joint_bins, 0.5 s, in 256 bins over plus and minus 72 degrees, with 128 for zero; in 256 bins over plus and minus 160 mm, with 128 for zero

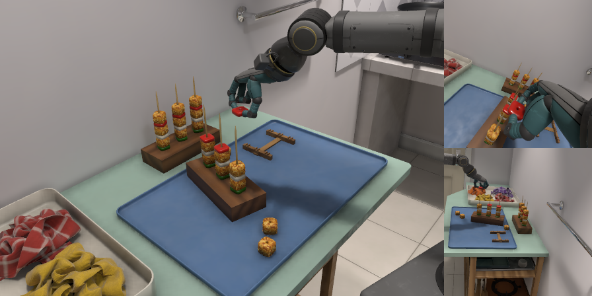R joints 35 1 65 94 -6 44 39, 470 249 224, 0 34 -94, 100 1 1, 14, tips 14 20 90, 14 57 92, 5 37 55. Torso joints 384. Base. Camera -141 634 578, 75 -42 -51, -51 -86 -5

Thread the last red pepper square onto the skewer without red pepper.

123 131 130 129 117 127 140 0 127 129 127 128 126 127 128 128 126 128 128 128 128
